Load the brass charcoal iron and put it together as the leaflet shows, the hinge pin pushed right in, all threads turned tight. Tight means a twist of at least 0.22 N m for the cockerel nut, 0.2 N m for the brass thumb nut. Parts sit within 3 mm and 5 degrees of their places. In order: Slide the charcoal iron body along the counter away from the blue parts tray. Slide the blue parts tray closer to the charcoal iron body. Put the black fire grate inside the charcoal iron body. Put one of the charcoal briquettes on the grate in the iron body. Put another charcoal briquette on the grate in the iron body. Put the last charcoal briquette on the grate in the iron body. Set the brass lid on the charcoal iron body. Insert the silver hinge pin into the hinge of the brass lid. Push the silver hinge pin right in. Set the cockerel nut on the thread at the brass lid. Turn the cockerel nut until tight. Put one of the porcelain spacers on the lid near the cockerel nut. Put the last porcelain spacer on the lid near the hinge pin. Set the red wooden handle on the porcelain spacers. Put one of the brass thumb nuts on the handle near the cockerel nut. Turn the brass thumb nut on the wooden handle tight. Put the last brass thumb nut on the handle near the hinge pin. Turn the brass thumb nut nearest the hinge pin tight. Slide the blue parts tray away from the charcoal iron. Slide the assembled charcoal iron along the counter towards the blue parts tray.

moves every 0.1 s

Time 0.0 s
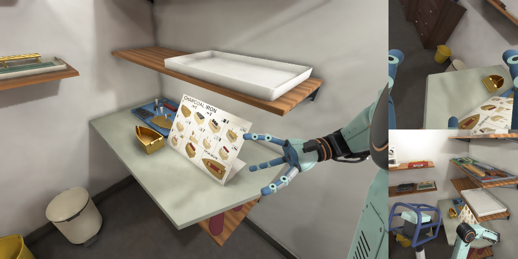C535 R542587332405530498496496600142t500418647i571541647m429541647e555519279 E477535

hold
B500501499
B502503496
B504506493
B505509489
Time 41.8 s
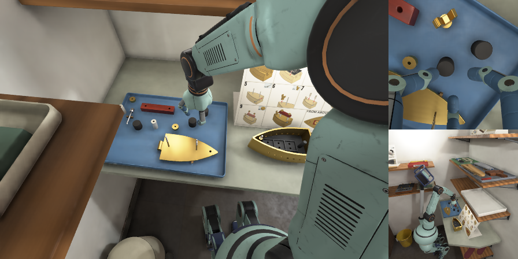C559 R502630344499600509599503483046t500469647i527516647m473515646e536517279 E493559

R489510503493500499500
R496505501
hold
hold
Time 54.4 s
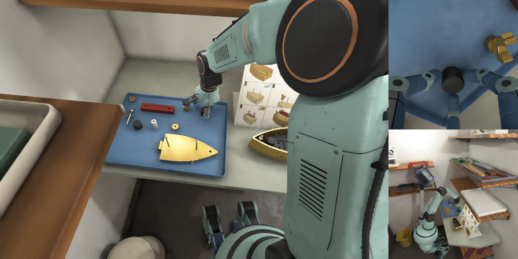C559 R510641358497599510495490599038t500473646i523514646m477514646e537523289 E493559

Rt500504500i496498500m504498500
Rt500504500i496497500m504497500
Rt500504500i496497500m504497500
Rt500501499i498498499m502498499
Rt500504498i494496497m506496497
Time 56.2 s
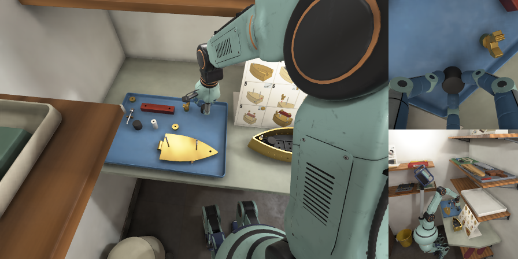C559 R510636358497599510495490599028t500478646i519511646m481511646e537522287 E493559

R510486494508501501500
R520480487512501502500
R528478481514502502500
R538478476515503501500
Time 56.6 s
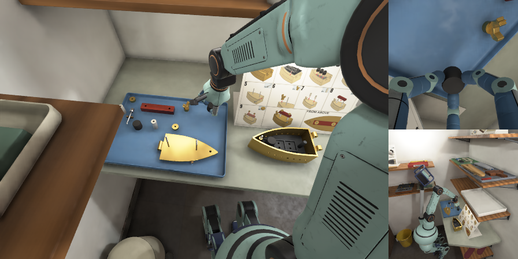C559 R518628353495596526498474596028t500478646i519511646m481511646e543513273 E493559

R544480473513503500500
R548484471509503499500
R549489471504503498500
R550493471501503498500
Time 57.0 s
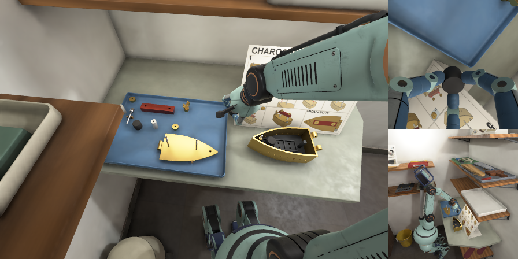C559 R539621341497591540502460592028t500478646i519511646m481511646e550506252 E493559

R550496471498503499500
R552499472493502501500
R553501474488501504500
R550501478483500507500
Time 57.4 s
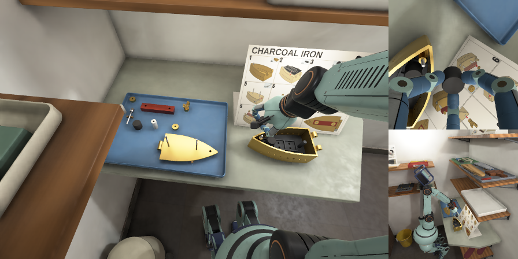C559 R561620328495594533505468594028t500478646i519511646m481511646e548505244 E493559

R548501479478500509500
R540503484477500509500
R529506490479499507500i491496496
R518507494484499505500
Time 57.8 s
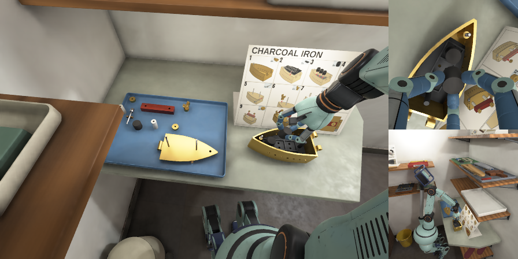C559 R578621320482598502507499600028t500478646i519511646m481511646e553507259 E493559

R510505497490500504500
R504503499495500502500
R501501500
R500500500
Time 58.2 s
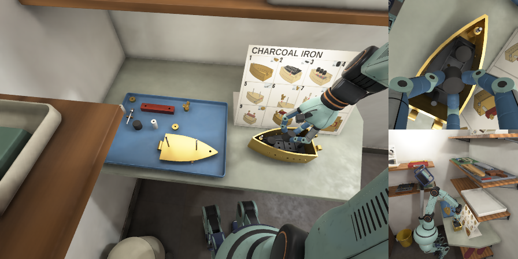C559 R580623319478597493507509599028t500478646i519511646m481511646e557509265 E493559

hold
R500501500
R500507500
R499514500
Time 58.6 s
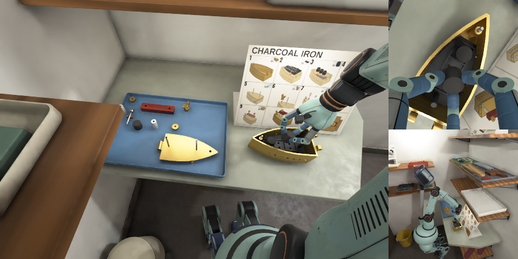C559 R580624319479597493507509599028t500478646i519511646m481511646e557509265 E493559

R500517500
R500517500
R500516500
R500514500
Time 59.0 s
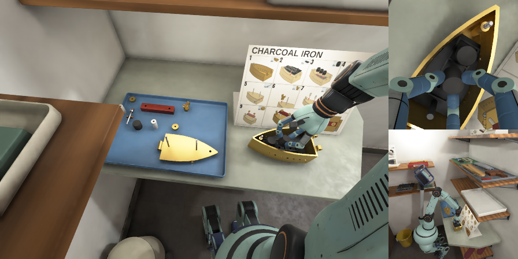C559 R580632319478597493506509599028t500478646i519511646m481511646e559511270 E493559

R500511500
R500508500t500506497i493496497m508496496
Rt500502499i498499499m503498499
Rt500499500i501501500m499500500
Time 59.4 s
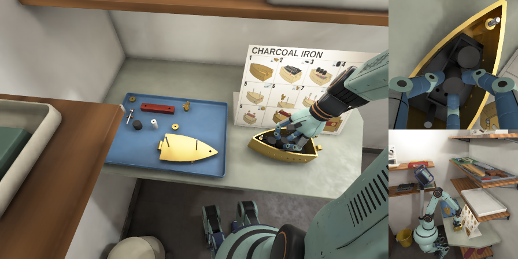C559 R580635319479597493507509599029t500478646i519512646m480511646e560512272 E493559

R501500500t500497500i503502500m497501500
Rt500497500m497502500
R500500500m498501500
R500499500t500498500
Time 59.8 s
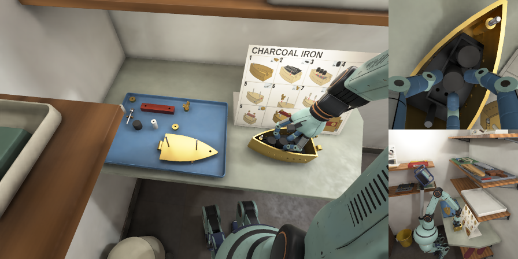C559 R580635319479597493507509599035t500475646i522513646m478513647e560512272 E493559

R500492500t500499500
R500484500
R499482500i501500500
R500484500t500499500m499501500
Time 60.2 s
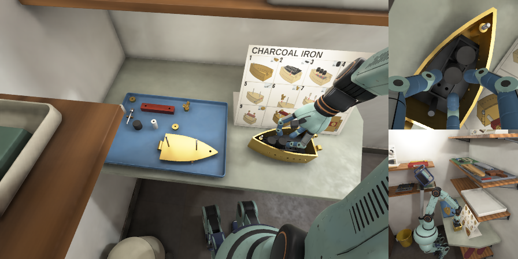C559 R580629319479597493507509599036t500474646i522513646m478513647e559511268 E493559

R500491500
R500497500
Ri501500501
hold
R499499500t500496500i504502500m496502500
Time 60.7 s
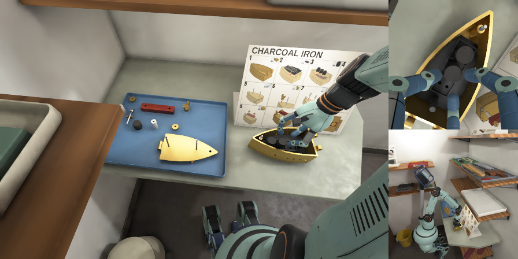C559 R580627319479597493507509599038t500473646i524513647m477514647e558510267 E493559

R493494500504499499500
R485488501508498497500i503502500
R470485502513498496500
R457486504516498496500
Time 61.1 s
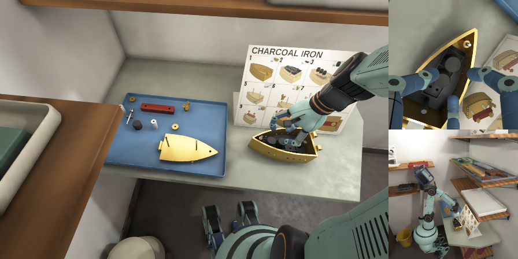C559 R573623320482598504504497600046t500469646i526515646m473516647e552507257 E493559

R448489506517497495500
R444492507516497496500
R441495507514497497500
R441497507512496498500
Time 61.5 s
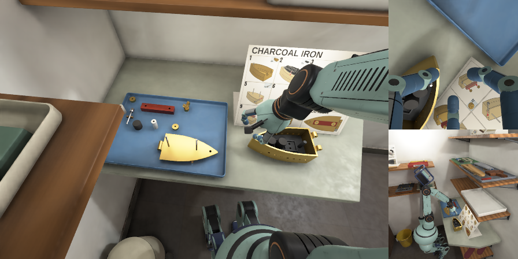C559 R550619323489596526499474596046t500469646i527515647m473516647e549504240 E493559

R440499507511496499500
R440500507508496501500
R440501508506495502500
R440503509504495502500
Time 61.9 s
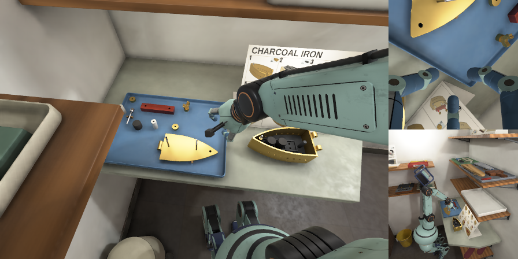C559 R524619327488592538493461592046t500469646i527515647m473516647e553504242 E493559

R439504509502495502500
R440504510501495503500
R440505511500495503500
R441506511498495502500
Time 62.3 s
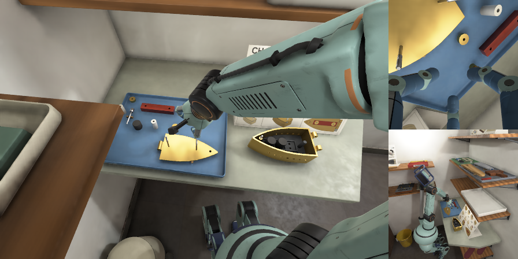C559 R495621332483591538487459590046t500469646i527515647m473516647e548506255 E493559

R441507512496495500500
R441508512494495498500
R442509512492495496500
R443510512490495495500
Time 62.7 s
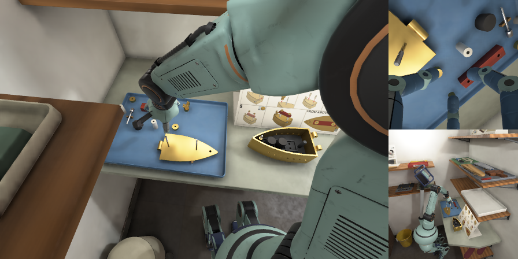C559 R469624337485595527478470593046t500469646i527515647m473516647e533513270 E493559

R442512512488495494500
R445513511487495493500
R452515509487495492500
R463516507489496493500
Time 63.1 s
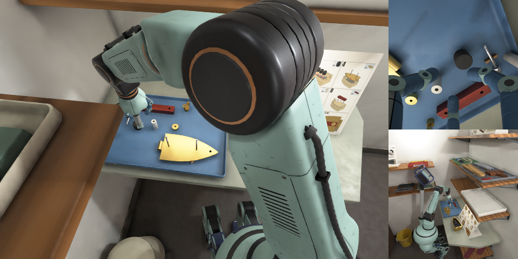C559 R447631340496600507469492595046t500469646i527515647m473516647e513529284 E493559

R476513505492497495500
R486509503495498497500
R494504501
hold
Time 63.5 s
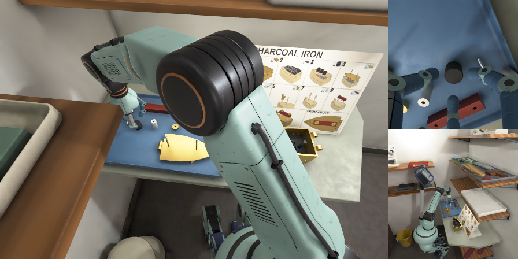C559 R442634341500600500467500594046t500469646i527515647m473516647e504539289 E493559

R500499500500500500500
hold
hold
R500507501
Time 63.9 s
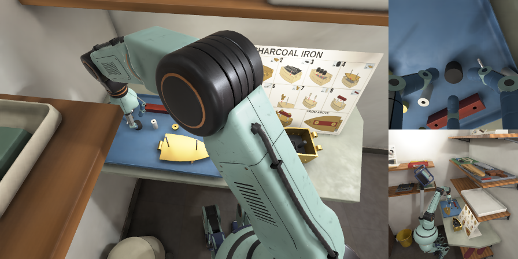C559 R442634341500600500467500594046t500469646i527515647m473516647e504539289 E493559

R501515502
R500517502
R500515501
R500508500
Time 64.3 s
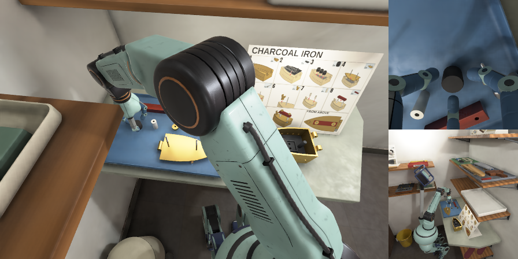C559 R442640342500600500467500594046t500469646i527515647m473516647e503541291 E493559

hold
hold
Rt500504500i496497500m504498500
hold
Rt500504500i495497500m504498500
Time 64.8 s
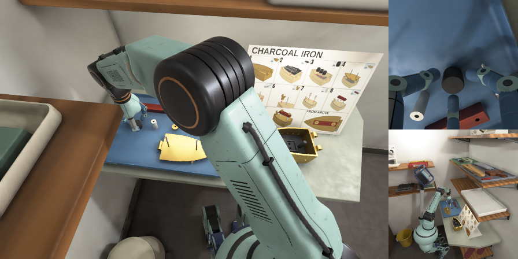C559 R442641341500600500467500594043t500471646i525514647m474515647e503542291 E493559

Rt500504500i495498500m504497500
Rt500504500i495498500m504497500
Rt500504500i495498500m504497500
Rt500504500i495497500m505498500
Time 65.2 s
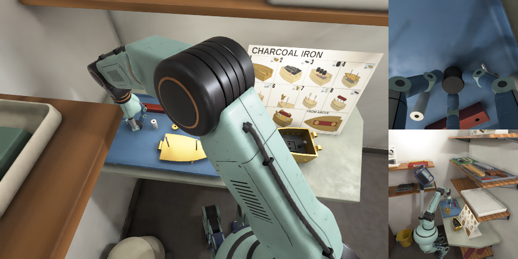C559 R442641341500600500467500594031t500476646i519511647m479512647e503542291 E493559

Rt500499500i499499500m501500500
Rt500503499i495497498m505498498
R500501500t500506497i491495495m509495495
Rt500509496i488494494m512493494
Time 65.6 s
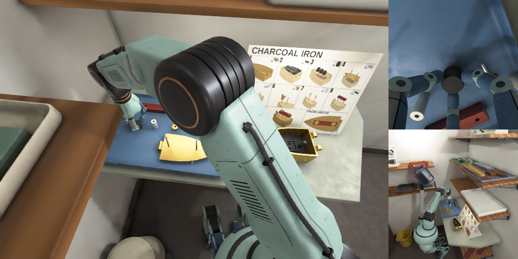C559 R442641341500600500467500594029t500477646i518510647m480511647e502542291 E493559

Rm511494495
Rt500508497
hold
hold
R500494500
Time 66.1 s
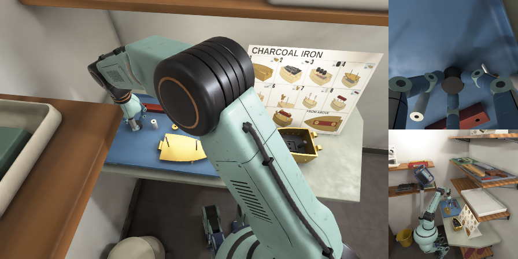C559 R442641341500600500467500594028t500477646i518510646m480511646e502542291 E493559

R500489500
R500488500
R500490500
R500494500
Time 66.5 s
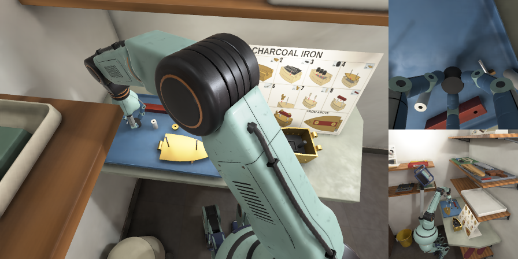C559 R442637342500600500467500594028t500477646i518510646m480511646e503540290 E493559

hold
hold
hold
R504494498503501502500
R510487495507501505500
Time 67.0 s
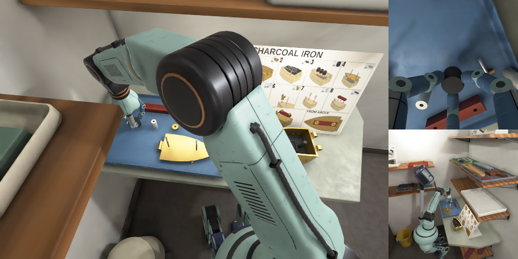C559 R443635341499600502468498595028t500477646i518510646m480511646e505538289 E493559

R520480491511500508500
R530477488514500509500
R542478485515500509500
R551481485515500508500
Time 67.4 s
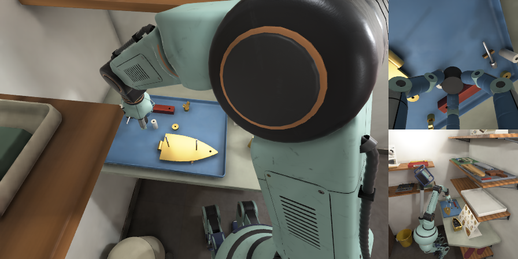C559 R455626337486597522469475592028t500477646i518510646m480511646e522520277 E493559

R557485486513500506500
R559490488511500503500
R558493490508500500500
R557495492506501498500
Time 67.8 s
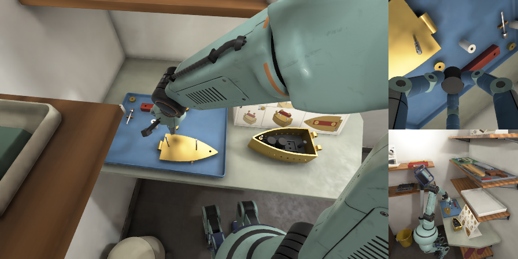C559 R480621332480590538471457586028t500477646i518510646m480511646e541509262 E493559

R558496494504501496500
R559496494502500495500
R559496495501500494500
R558497496500500494500
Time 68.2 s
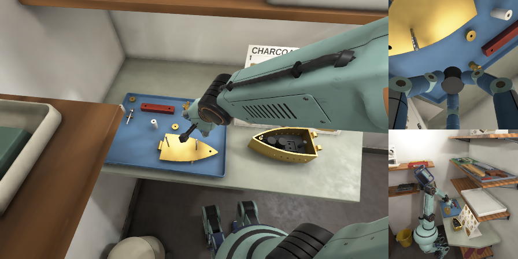C559 R506619329484589542469455584028t500477646i518510646m480511646e552505249 E493559

R559498497498500494500
R559499497497500495500
R561499496496499496500
R560500495494499497500
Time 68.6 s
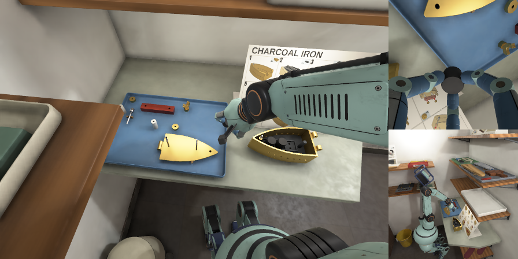C559 R529618328489591540466459584028t500477646i518510646m480511646e553504238 E493559

R560500495492498498500
R560501495491498500500
R559501494490498502500
R559502493489497503500
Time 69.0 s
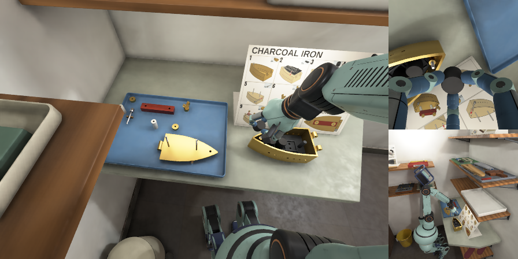C559 R558618324487595527463470588028t500477646i518510646m480511646e547504241 E493559

R560503492488496505500
R558505491488496506500
R552507491489496507500
R543508491491497507500
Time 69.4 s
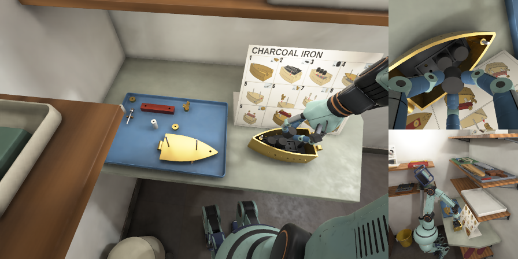C559 R582620319477597510460481590028t500477646i518510646m480511646e554507258 E493559

R529508494493498506500
R517507497495498504500
R507504499
R502501500
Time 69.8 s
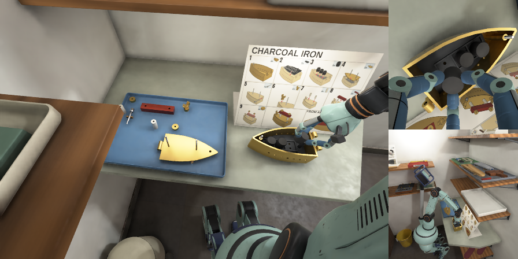C559 R590623317471596502459485590028t500477646i518510646m480511646e561510266 E493559

hold
Ri490493495m510494496
R500501501
R500507500
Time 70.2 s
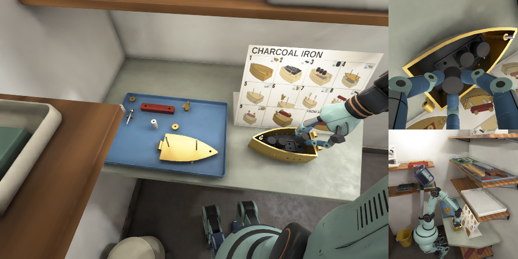C559 R591623317471596502459485590028t500477646i518510646m480511646e561510266 E493559

R500514500
R500517500
R500518500
R500516500
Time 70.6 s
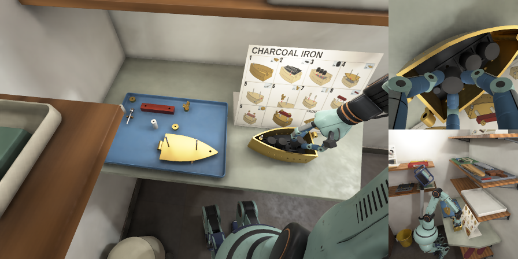C559 R590631317471596502459485590028t500477646i518510646m481511646e564512269 E493559

R500514500
R500511500
R500508500t500506498i492495496m507495497
R500505500t500502499i497498499m502498499
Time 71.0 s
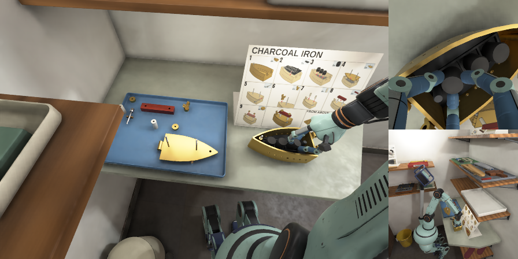C559 R590635317471596502459485590028t500477646i518510646m480511646e566513272 E493559

Rt500499500i501501500m499501500
Rt500497500i503501500m497502500
Rt500497500i502501500
hold
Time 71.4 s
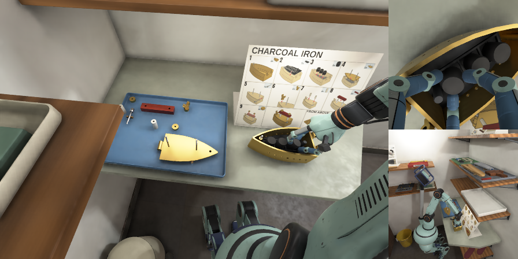C559 R590636317471596502459485590034t500474646i521511647m478512646e566513272 E493559

R500498500t500501500
R500491500t500501500
R500484500
R500482500t500499500i502502500m499501500
